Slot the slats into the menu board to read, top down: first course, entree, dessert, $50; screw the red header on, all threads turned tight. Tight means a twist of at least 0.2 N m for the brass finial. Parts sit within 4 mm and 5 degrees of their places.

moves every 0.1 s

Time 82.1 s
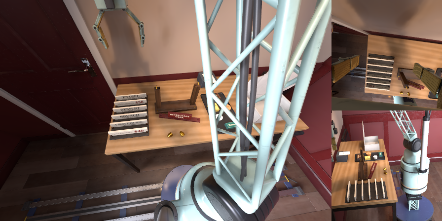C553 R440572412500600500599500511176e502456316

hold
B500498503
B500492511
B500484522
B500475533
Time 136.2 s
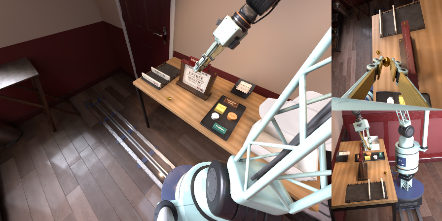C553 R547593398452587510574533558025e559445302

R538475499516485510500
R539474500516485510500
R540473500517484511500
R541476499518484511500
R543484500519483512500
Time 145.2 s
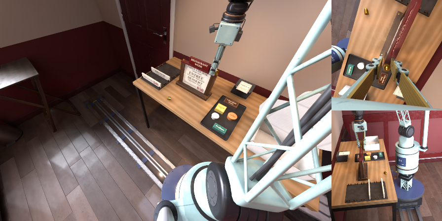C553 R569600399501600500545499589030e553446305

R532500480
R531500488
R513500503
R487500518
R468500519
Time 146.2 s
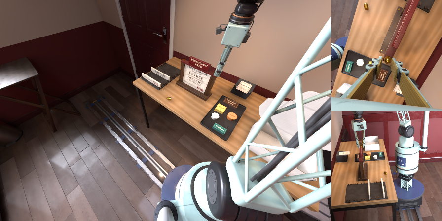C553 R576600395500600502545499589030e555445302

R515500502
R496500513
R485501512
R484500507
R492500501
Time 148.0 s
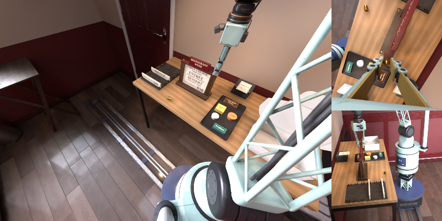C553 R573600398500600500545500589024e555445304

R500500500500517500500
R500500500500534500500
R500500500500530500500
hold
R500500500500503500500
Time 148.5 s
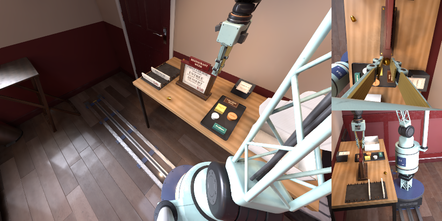C553 R573600398500600500573500568025e555445304

hold
R500500500500501500504
R500500500500513500500
R500500500500529500500
R500500500500539500500
R500500500500541500500
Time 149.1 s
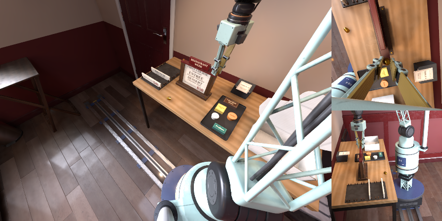C553 R573600398501600500592499539025e555445304

R500500500500541500500
R500500500500540501504
R500500500500540500504
R500500500500528500500
R500500500500512500500
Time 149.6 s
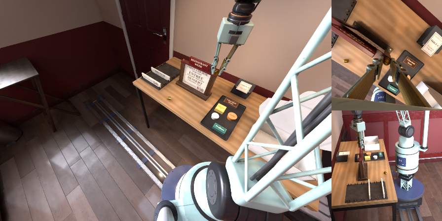C553 R573600398501600500596499473025e555446304

hold
hold
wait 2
R500500500500500500510
R500500500500500500509
hold
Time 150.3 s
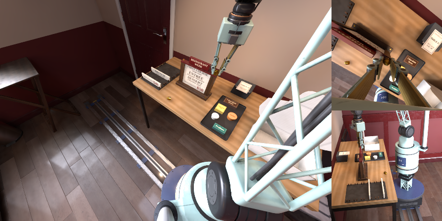C553 R573600398500600500596500470029e555446304

hold
hold
hold
R500496500
R500487500
R500476500501501499500
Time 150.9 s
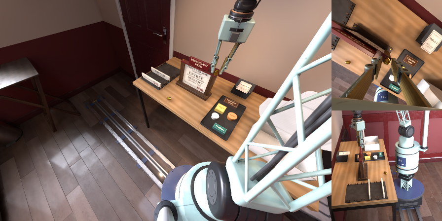C553 R573596398500600500596500470034e555445303

R500467500501503499500
R496460499501508497500
R488457499502514495500
R476465498504518494500
R463488497504519493500
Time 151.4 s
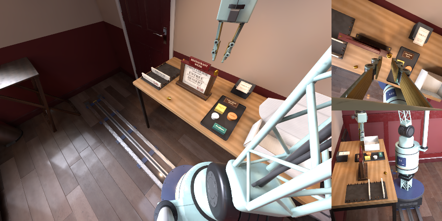C553 R566577398508600505586495450034e550441290

R453510496503519494500
R449519497503518494500
R451519495504517495500
R450519496504517495500
R449520495503518496500
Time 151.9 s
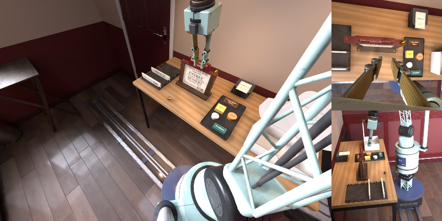C553 R540586395523597506564489424034e539441291

R449521496503518496500
R450523495504519496500
R448528495504520495500
R450533495504520495500
R452540497504521495500
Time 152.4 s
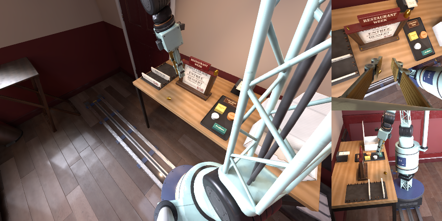C553 R514600393537593503532491406034e523447304

R458547497504521495500
R464554497504522495500
R473558497504522495500
R482558498504520495500
R489554499504518496500
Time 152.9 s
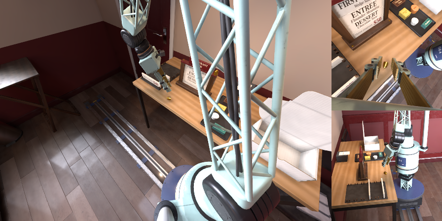C553 R499629392548587493492497400034e499464329

R495542499503514497500
R499528499503509499500
R500513500502504501500
hold
hold
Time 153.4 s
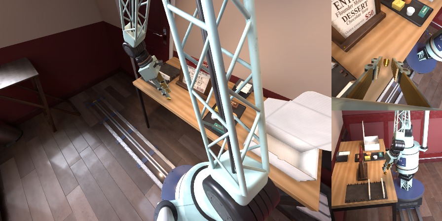C553 R498639392549586490480500402034e493472339

hold
R501507500500500500508
R501514499
R502519499
R502518499
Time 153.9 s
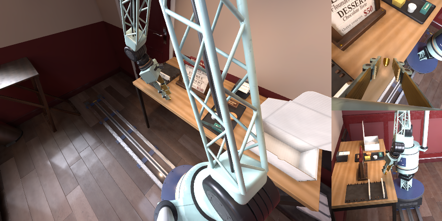C553 R499645392550586490480500402042e492475341

R502517500500501501500
R502514500
R502508500
R500503500
hold
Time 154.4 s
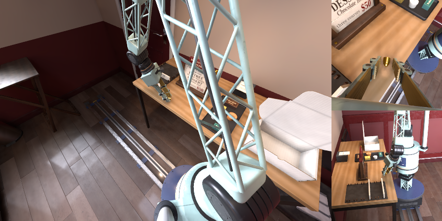C553 R499650392549587489479500402042e490478345

hold
R500499500500500500460
R500499500500500500460
R500500500500500500460
R500500500500500500460
hold
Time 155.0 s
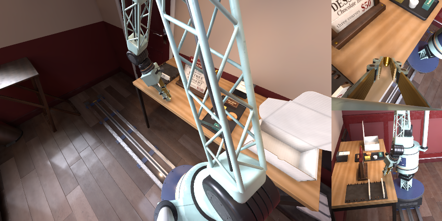C553 R499650392549587490479500402025e490478344

hold
R500495500
R500486500
R500478500499499500500
R500475500497497500500
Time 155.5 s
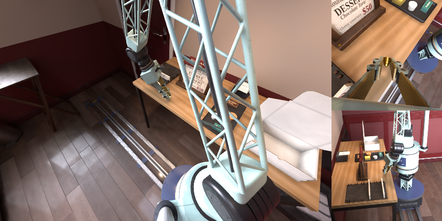C553 R499644392549587490480500402025e492474342

R500474500493493501500
R500473500487488502500
R501471500483483503500
R500468500480481503500
R500467500479480503500
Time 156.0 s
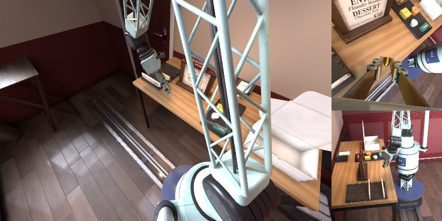C553 R499629392547586482505477403025e498469337

R501467502478479503500
R503468505479479503500
R505469508479479503500
R506470512479479502500
R508473516479479502500
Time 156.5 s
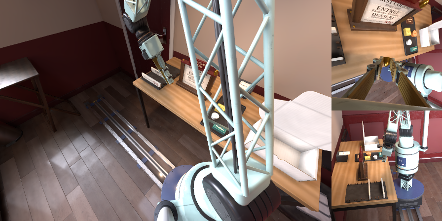C553 R501612395550581469543446427025e500469339

R509475519478479502500
R512478521479479502500
R512480524479479502500
R513482525479478502500
R513483526480478502500
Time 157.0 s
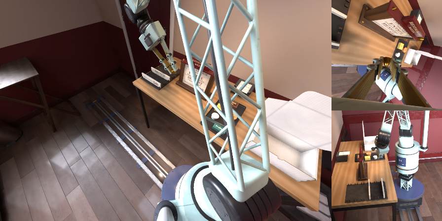C553 R506600406557572461568431473025e500476348

R513483526480478502500
R513483526480478502500
R513484526479478502500
R513483526480477502500
R513483527480477502500
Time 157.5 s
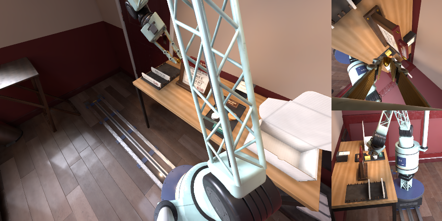C553 R513590419568562460573437527025e499484357

R513482526480478502500
R513482526480478502500
R513483526480477502500
R513484527480477503500
R512492526480478503500
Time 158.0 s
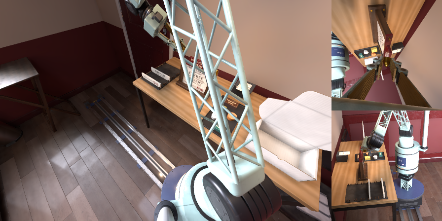C553 R520581433577554467558462572025e498489361

R511505523480478503500
R508519517481478502500
R504527508482478502500
R500528502485481503500
R499523500489486503500
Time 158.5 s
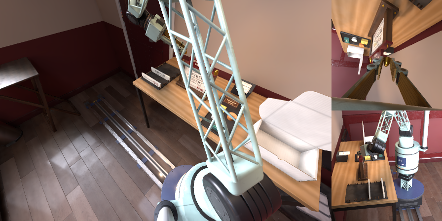C553 R524589440584549479527494596025e495492363

R499519501494493503500
R500517501497498502500
R500514500
R500507500
hold
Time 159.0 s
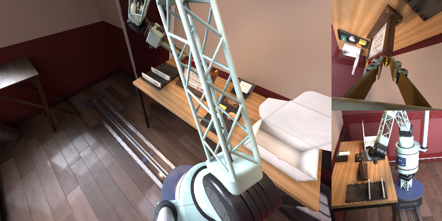C553 R524597440585550481521500598025e494494364

hold
hold
R500501500
R500502500
R500503500
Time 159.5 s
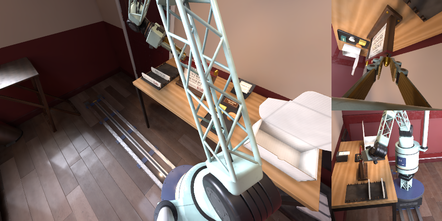C553 R524597440584550481521500598025e494494364

R500503500
R500504500501499500500
R500504500
R500504500
R500504500
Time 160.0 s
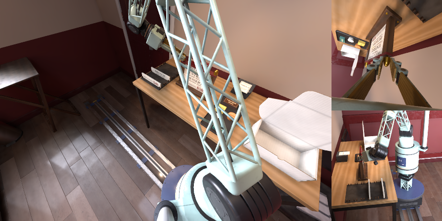C553 R524599440585550483520499598025e493494364

hold
R500501500
hold
hold
R500500500
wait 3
R500500500500500500510
R500500500500500500505
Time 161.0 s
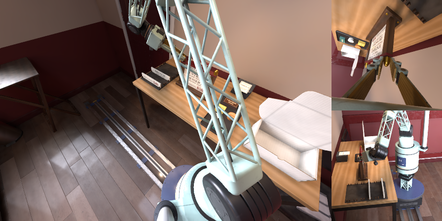C553 R524600440585550482521500598025e493494364

hold
hold
R500500500501501503500
R501499500504503512500
R503497500507505521500
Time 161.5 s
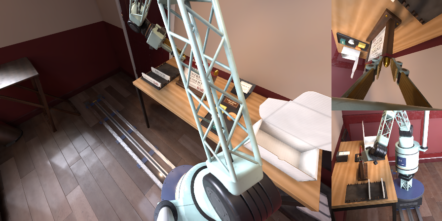C553 R524600440581556482522499597030e496491363

R505495500509506527500
R504497500510507531500
R505497499511508533500
R505498499512508534500
R505499499511507533500
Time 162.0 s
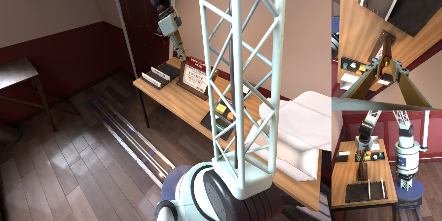C553 R526599440542590488536496593030e519471348

R505500498511507532500
R504501499510507529500
R505501500508505523500
R504501505505503513500
R500500508502501505500
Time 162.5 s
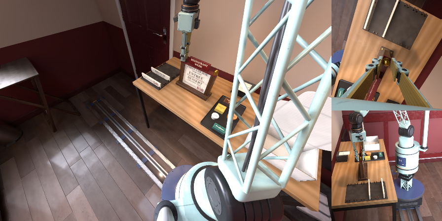C553 R528600440501600500545500589031e537460336

R489500511
R484500510
R486500500
R498499490
R520499480
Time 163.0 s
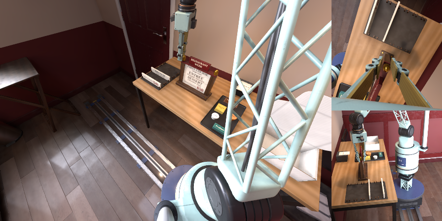C553 R524600440500600500545500589031e535461336

R534500482
R527499493
R505500509
R479501520
R466501519
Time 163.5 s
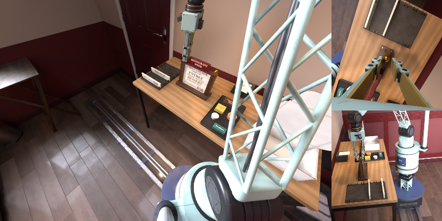C553 R529600440499600499545501589032e538460336

R473501507
R495501492
R520500480
R533499482
R527499493
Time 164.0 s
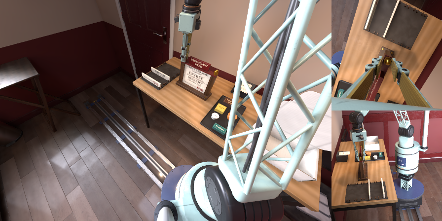C553 R530600437500600501545499589031e538458333

R513500505
R504501508
hold
hold
R481500512
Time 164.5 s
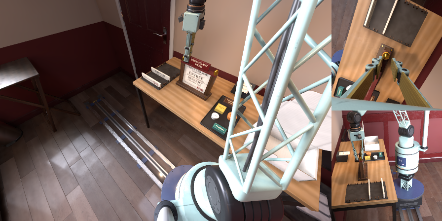C553 R534600438500600499545501589031e540459335

R465500519
R467500513
R487500496
R513500482
R532500480
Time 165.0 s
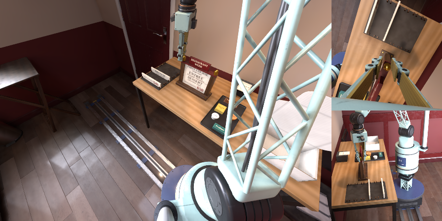C553 R525600439501600501545499589032e536460335

R531500489
R513499504
R486500518
R468501519
R469501512
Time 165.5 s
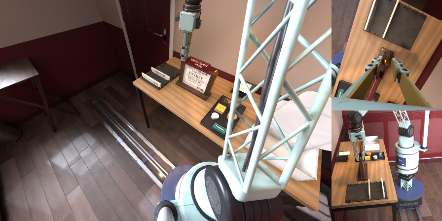C553 R527600441499600499545501589031e537461337

R487501496
R513500482
R532499480
R531499489
R514499504
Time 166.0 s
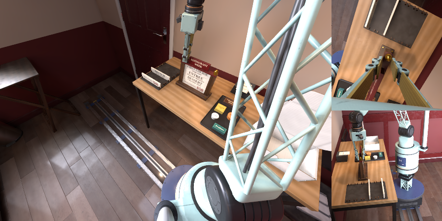C553 R532600437500600501545499589030e539458333

R486500518
R468501520
R469501512
R487501496
R513500482
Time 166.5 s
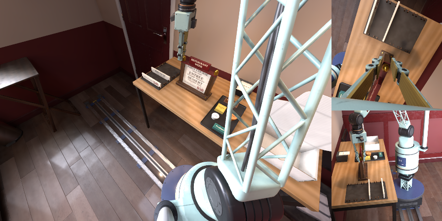C553 R523600441501600499545501589030e535461337

R532499480
R531500489
R513499504
R486500518
R468501519
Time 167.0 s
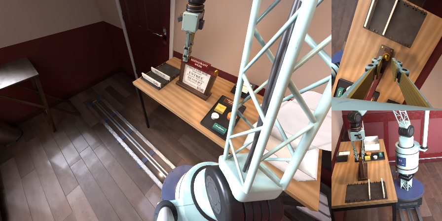C553 R531600439499600500545501589032e539460335

R469501512
R487501496
R513500483
R532499480
R531500489
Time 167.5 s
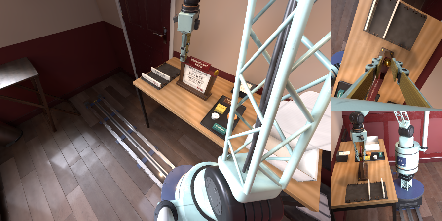C553 R529600437501600501545499589031e538459333

R515499503
R496501514
R485501512
R484500508
R491500501
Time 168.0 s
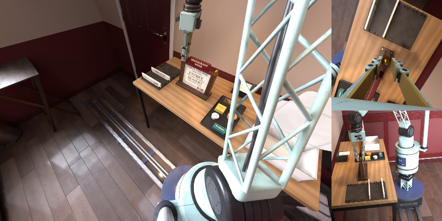C553 R529600440500600499545501589031e538460336

R498500498
hold
hold
hold
R499500500500500500489
hold
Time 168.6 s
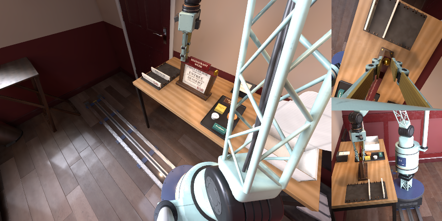C553 R528600439500600500545500589030e537460335

hold
hold
hold
hold
R500500500500500500493
hold
R500500500500500500504
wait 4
R500500500500517500500
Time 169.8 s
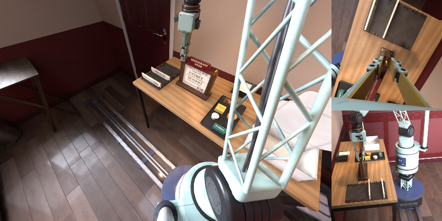C553 R528600439500600500547500588025e537460335

R500500500500533500500
R500500500500529500500
R500500500500513500500
hold
hold
